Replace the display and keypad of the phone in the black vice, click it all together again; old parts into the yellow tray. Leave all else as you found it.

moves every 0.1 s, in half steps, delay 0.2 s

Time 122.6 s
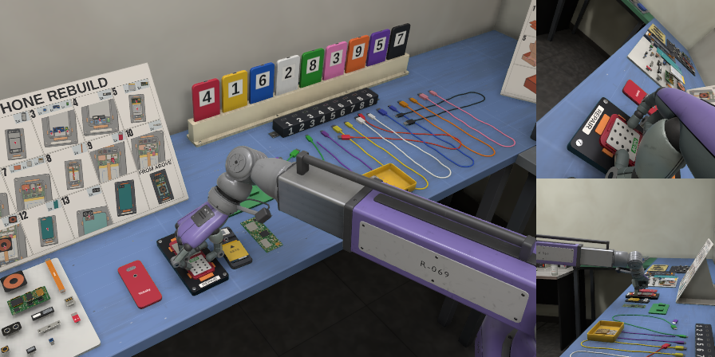C539 R475709435496600497416495446013t516524603i517572605m507532572r492529567l483531558e518657439

Rm499502510r499501506l500501509
Rm499503508r499502505l500501506
R501496501m500502506l500501504
R501488501m500501503r500501503
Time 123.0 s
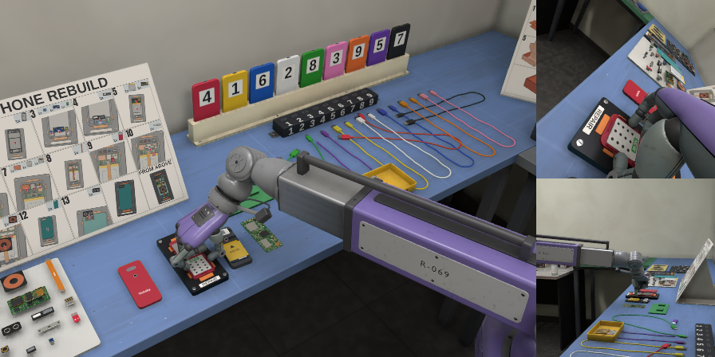C539 R475709435496600497416495446019t516521605i517575605m506535583r491531574l483531565e518657439

R504480502t500498500i500501500m500501502l500501502
R514468506500502500500l500501502
R529460517501504499500r500500501l500501502
R548470532503506497500l500501502
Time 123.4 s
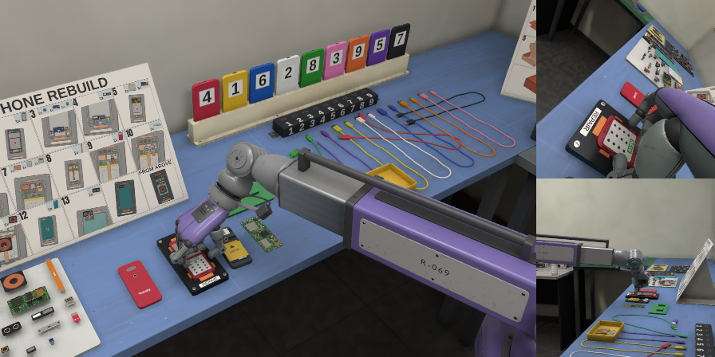C539 R476705435496600497416495446021t516520605i517576605m506536586r491532577l482532568e519654439

R563488543502508496500l500501502
R566502543502508496500
R558510537502508496500
R536516524l500500501
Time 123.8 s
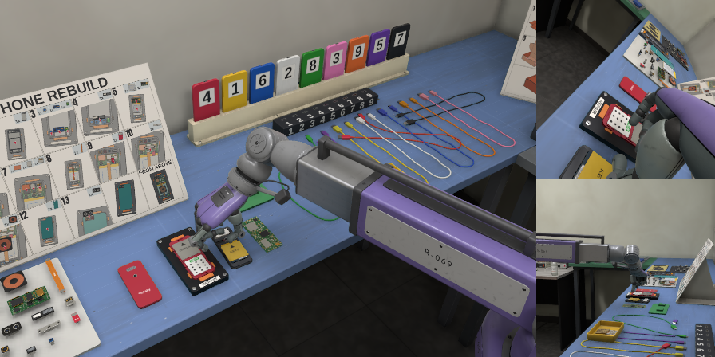C539 R488701443497600498413497450022t516519606i517577605m506536586r491532578l482532570e529650443

R516518512
R504512502
hold
hold
